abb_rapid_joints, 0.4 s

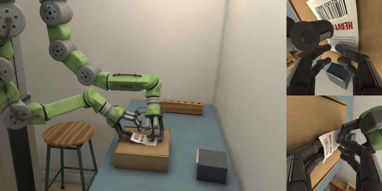R joints -48 -18 19 93 -26 -70 78, 485 26 115, 82 1 -57, 57 1 82, 38, tips 18 -32 145, 18 22 145, -18 22 145, -18 -31 146. L joints -6 6 31 56 62 -97 -70, 572 11 96, 15 -55 -82, 29 82 -50, 8, tips 19 9 144, 18 -15 147, -18 -15 147, -18 15 147. Torso joints 810. Base. Camera 640 -1011 670, -12 93 -35, 99 13 3
T_ROB_R: MoveAbsJ [-48.2,-17.8,19.3,92.9,-25.8,-69.6,77.9], vmax, fine, tool0;
T_ROB_R: g_MoveTo 37.8;
T_ROB_R: Set_thumb [18.5,-32.0,145.4];
T_ROB_R: Set_index [18.4,21.8,145.1];
T_ROB_R: Set_middle [-18.4,21.8,145.3];
T_ROB_R: Set_ring [-18.4,-30.7,145.5];
T_ROB_L: MoveAbsJ [-6.0,6.3,31.3,56.1,62.3,-97.4,-70.3], vmax, fine, tool0;
T_ROB_L: g_MoveTo 7.7;
T_ROB_L: Set_thumb [18.9,8.6,144.0];
T_ROB_L: Set_index [18.4,-15.1,147.0];
T_ROB_L: Set_middle [-18.4,-14.7,146.7];
T_ROB_L: Set_ring [-18.4,15.2,146.7];
Set_torso [810.4];
Set_base [0.0,0.0,0.0];

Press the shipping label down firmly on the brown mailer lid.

T_ROB_R: MoveAbsJ [-48.5,-18.1,19.7,93.2,-24.9,-70.6,77.8], vmax, fine, tool0;
T_ROB_R: g_MoveTo 13.9;
T_ROB_R: Set_thumb [18.4,-20.0,144.8];
T_ROB_R: Set_index [18.4,10.0,143.1];
T_ROB_R: Set_middle [-18.4,9.5,143.4];
T_ROB_R: Set_ring [-18.4,-15.5,144.0];
T_ROB_L: MoveAbsJ [-6.1,6.7,30.2,55.6,61.6,-95.7,-71.7], vmax, fine, tool0;
T_ROB_L: g_MoveTo 38.5;
T_ROB_L: Set_thumb [17.8,38.6,151.2];
T_ROB_L: Set_index [18.4,-15.4,147.1];
T_ROB_L: Set_middle [-18.4,-14.9,146.8];
T_ROB_L: Set_ring [-18.4,15.5,146.8];
Set_base [0.1,0.1,0.0];
